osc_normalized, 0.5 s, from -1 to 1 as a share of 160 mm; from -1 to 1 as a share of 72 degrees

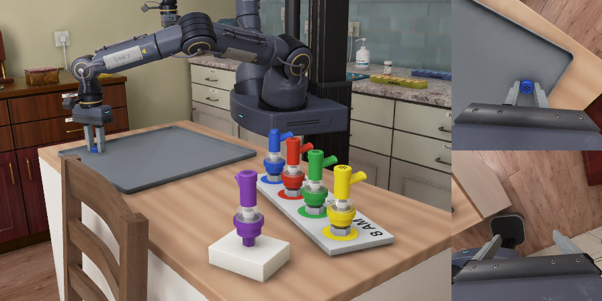R 351 -295 236, 0 0 -100, 0 -100 0, 110. L 654 225 18, 0 0 -100, 72 -70 0, 28. Base. Camera 620 1621 421, -23 -93 -30, -97 25 -3

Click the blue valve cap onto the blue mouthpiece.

[0.000, 0.001, 0.000, 0.000, 0.000, 0.000, -1.00, -0.250, 0.254, 0.279, -0.002, -0.003, -0.009, 0.67, 0.000, 0.000, 0.000]
